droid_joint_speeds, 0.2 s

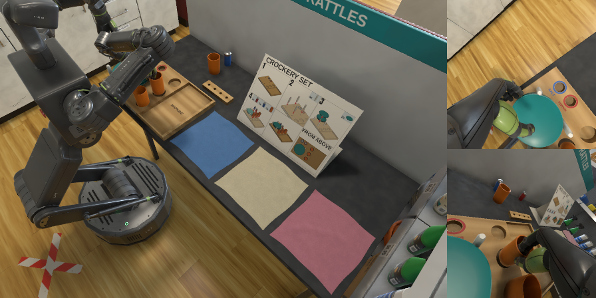R joints 111 -2 -102 116 -94 109 -29, 351 4 915, 7 -10 -99, 78 -61 12, 0, tips 16 40 125, 24 54 126, 7 54 126, -10 43 56, -22 42 51. L joints 91 69 -68 130 102 -103 157, 350 228 969, 11 -64 -76, 1 -77 64, 67, tips 15 -6 125, 21 -88 125, 4 -88 125, -12 -88 122, -27 -90 109. Torso joints 323. Base. Camera -18 -945 1753, 37 44 -82, 77 -64 0

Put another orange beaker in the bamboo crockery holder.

[-0.16, 0.01, 0.06, -0.01, -0.12, 0.13, 0.00, 1.00, 0.000, 0.000, 0.000, 0.000, 0.000, 0.000, 0.000, 0.000, 0.000, 0.000, 0.000, 0.000, 0.000, 0.000, 0.000, 0.02, -0.01, 0.01, -0.01, 0.02, -0.02, 0.00, 0.31, 0.000, 0.000, 0.000, 0.000, 0.000, 0.000, 0.000, 0.000, 0.000, 0.000, 0.000, 0.000, 0.000, 0.000, 0.000, -0.007, 0.000, 0.000, 0.00]
